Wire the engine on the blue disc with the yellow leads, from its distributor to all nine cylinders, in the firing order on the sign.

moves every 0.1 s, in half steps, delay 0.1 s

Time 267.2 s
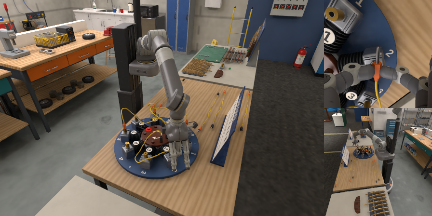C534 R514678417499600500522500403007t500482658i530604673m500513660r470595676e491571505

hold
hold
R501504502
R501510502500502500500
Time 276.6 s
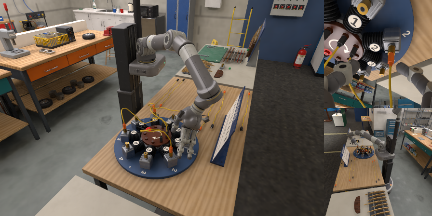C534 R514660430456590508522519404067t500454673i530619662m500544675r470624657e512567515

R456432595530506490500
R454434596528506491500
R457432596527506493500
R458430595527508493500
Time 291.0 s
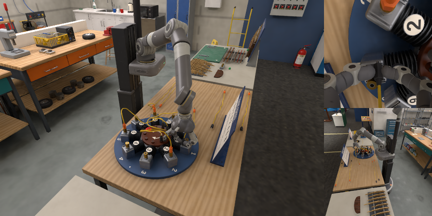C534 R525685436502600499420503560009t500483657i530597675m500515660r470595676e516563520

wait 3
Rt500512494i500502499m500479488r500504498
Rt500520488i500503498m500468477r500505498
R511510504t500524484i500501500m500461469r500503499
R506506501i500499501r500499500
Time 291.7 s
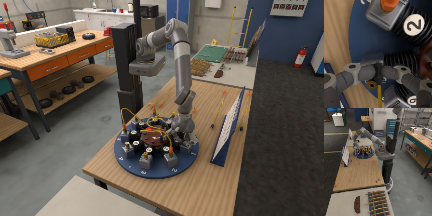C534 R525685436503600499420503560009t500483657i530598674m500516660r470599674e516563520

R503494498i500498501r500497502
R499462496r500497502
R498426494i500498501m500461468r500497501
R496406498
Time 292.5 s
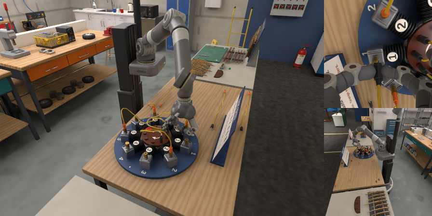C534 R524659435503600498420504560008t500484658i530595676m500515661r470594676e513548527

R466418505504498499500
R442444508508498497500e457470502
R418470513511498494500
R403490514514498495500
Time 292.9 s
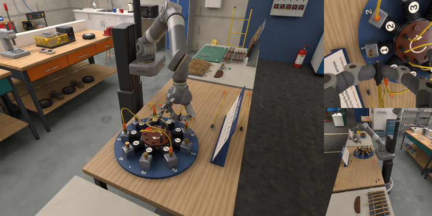C534 R514644437505600501419503559008t500484658i530595676m500515661r470594676e504541529

R403500514512498496500
R407512516512496493500
R412522515514496492500
R428546511517498493500
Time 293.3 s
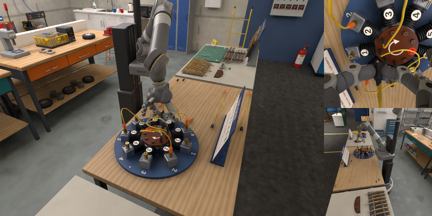C534 R493645441510599511418502557008t500484658i530595676m500515661r470594676e494541524

R454568504518500491500
R480582503516500491500
R496584501514500489500
R502584499513500491500
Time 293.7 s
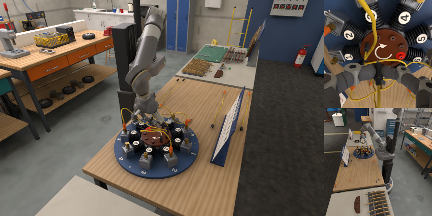C534 R485660442516596523417500557008t500484658i530595676m500515661r470594676e488554513

R503586498513500491500
R504580499511500492500
R503570500510500493500
R503548500
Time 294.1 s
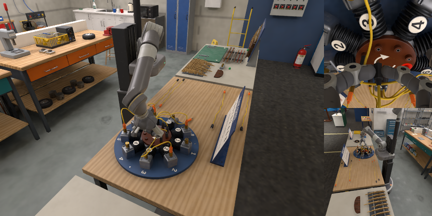C534 R486678442522592533417500556008t500484658i530595676m500515661r470594676e484569504

R501528502
R503510500
R501502502500500500500
hold
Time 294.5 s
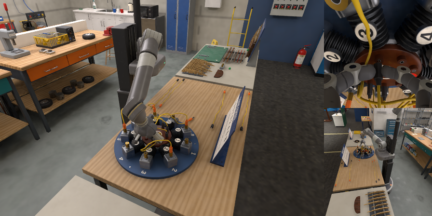C534 R486683442524591534418500557008t500484658i530595676m500515661r470594676e484572503

R500502500
hold
R501502502501502504500
R501504504504504509500
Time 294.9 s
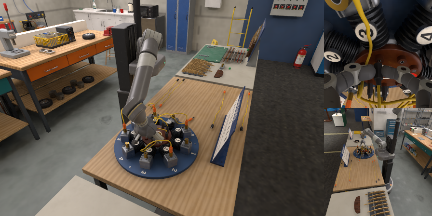C534 R486683442523591534418500557008t500484658i530595676m500515661r470594676e484572503

R502508506
R502510503502500503500
R501514502
R501518502
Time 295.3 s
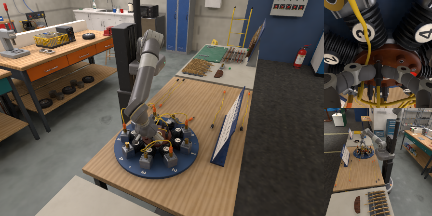C534 R486684442520591536419495558008t500484657i530595676m500515661r470594676e486574503

R501520504
R501524504
R501526504
R501530504
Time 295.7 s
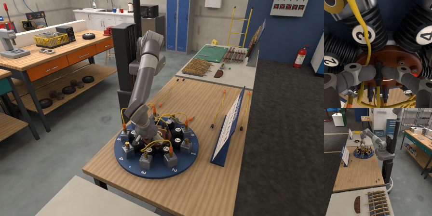C534 R486685442520591535419496558008t500484656i530595676m500516661r470594676e486574503

R501532504
R500502497
hold
hold
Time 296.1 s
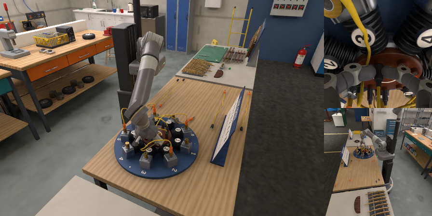C534 R485686442520591536419495558008t500485657i530595676m500515661r470594676e486575502

hold
hold
hold
R503498500497500500500t500523484i500499500
Rt500517492i500505497m500468480r500506498
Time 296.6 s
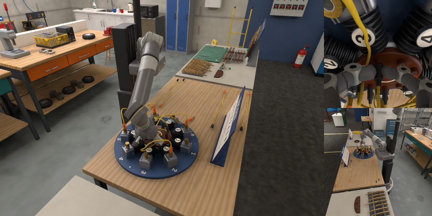C534 R485686442520591536418495558007t500485657i530595676m500515661r470594676e486575503

Rt500496508i500517491m500494502r500515492
Rt500476515i500522487m500523513r500522487
Rt500469514m500530513r500520487
Rt500468509i500515489m500533510r500514490
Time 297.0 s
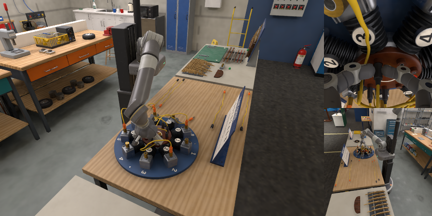C534 R486685442520591535419496558026t500474667i530612667m500524670r470612667e486574503

Rt500475503i500510492m500517504r500510492
Rt500485500i500507494m500516503
Rt500490497m500518502
Rt500491496i500503497m500522502r500501499
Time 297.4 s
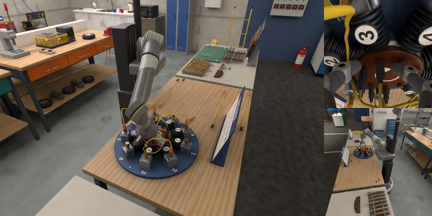C534 R486685441521591535418497558056t500454672i530622659m500533674r470624657e486574503

R496504501m500523502
R490496500t500499499m500523502
R484484495t500500501i500504496m500524502
R475454483492500493500t500501502m500526502
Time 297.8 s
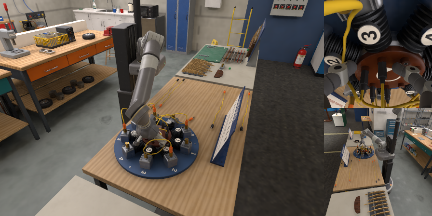C534 R487684441521591535418496558065t500450669i530622659m500537674r470625657e485574503

R473426473481500481500t500503502m500522500
R502410466473502480500t500503502m500497499
R541412465468502484500t500503502m500486499
R575418467469502488500t500502502m500485500
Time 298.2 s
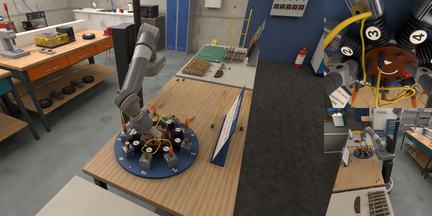C534 R485668434531593520419515557082t500452671i530622659m500557675r470625657e481559508

R583426471472504493500m500491500
R586430472474506495500
R589430472474506495500m500498500
R589430472474506495500
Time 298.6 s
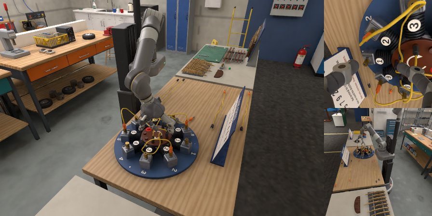C534 R504652427537593499422532555069t500453673i530622659m500546675r470625657e489546518

R589430472474508495500
R587428473475508496500
R584426473476508495500
R574416473481506494500
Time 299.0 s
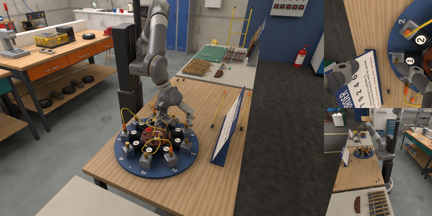C534 R524636420540589480427544552069t500453673i530622659m500545675r470625657e496538527

R560406473486506498500t500503496i500503498m500497496
R548398474492504499500t500508492m500489485
R540394480t500512486m500488486
R535402494500490500500t500511488m500490490
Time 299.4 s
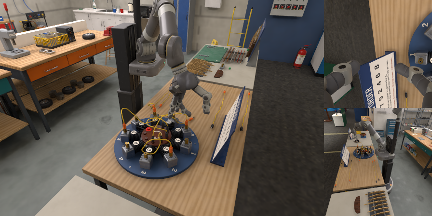C534 R537614414540587470429550550055t500458668i530624658m500537666r470625657e499536531

R537420510501478502500m500491497
R549466533502458506500m500494499
R566514556504438509500t500502499m500494499
R576544566504430512500t500502501m500495500
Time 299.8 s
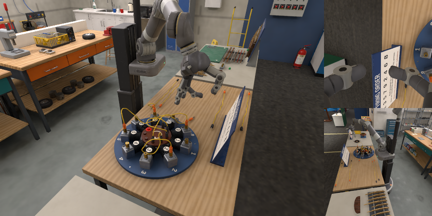C534 R547602419543588481418547532035t500469656i530625657m500527660r470625657e500539528

R577552567502428513500t500505502
R575552569502428513500t500504501m500498499
R575552569501428512500t500510497i500496504m500487494r500496504
R568556569498428511500t500504500i500501500m500499500r500501500
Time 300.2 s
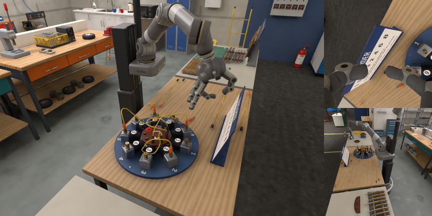C534 R563613435537593505409537484027t500472657i530625657m500522660r470625657e507548524

R559556571497430512500t500506498i500497503m500489496r500497503
R548556572494430512500t500499502i500501499m500506503r500501499
R535560571493428510500r500501499
R522562571492430509500i500502498
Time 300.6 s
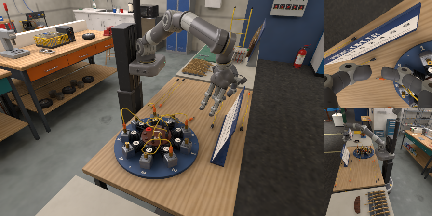C534 R575626450522596518428528436017t500477657i530623659m500517658r470623659e516552526

R512564571490430507500r500502498
R500566574490428507500i500503497e508470531
R490570574489430506500
R476572572488430504500r500503497
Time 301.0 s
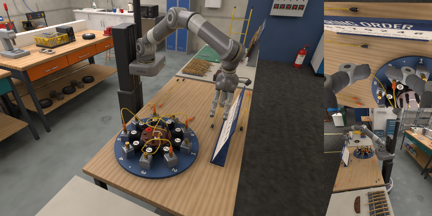C534 R577641466506598518472519406023t500475658i530622659m500522660r470622659e518546534

R466574575487430502500
R457574576488432501500
R447574574489434498500
R445574570489434498500
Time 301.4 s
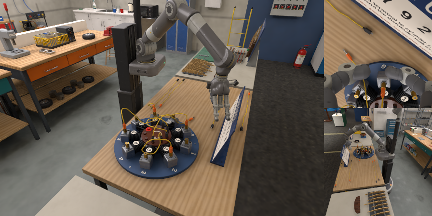C534 R568658483498600509525509404024t500475658i530622659m500522660r470622659e514536541

R442574570490436497500
R443576571491438494500
R445576568492442493500
R447574564494448495500
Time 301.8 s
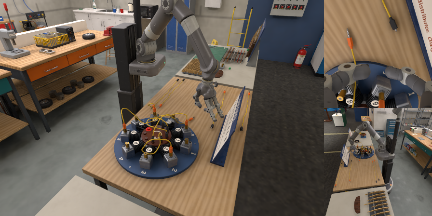C534 R556674498499600500568501427024t500475658i530622659m500522660r470622659e509531544

R451572558495458496500
R460564547498472497500
R470552534499484498500
R484530519
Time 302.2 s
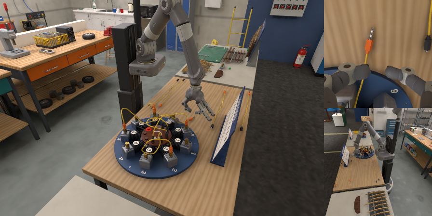C534 R546689510503600497586496449024t500475658i530622659m500522660r470622659e510533541

R495510506
hold
hold
R503512508502514499500
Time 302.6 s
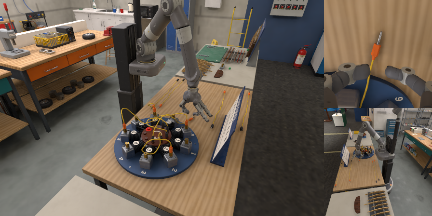C534 R545692511503600497587496450024t500475658i530622659m500522660r470622659e510534541

R509528516502528499500
R510544517502532499500
R509550516500528500500
R503544508500518500500
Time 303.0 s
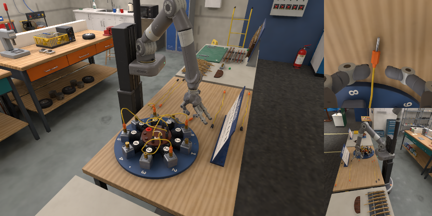C534 R546699514503600498575497434024t500475658i530622659m500522660r470622659e518539540

R502534503
R500524500
R498516501
hold
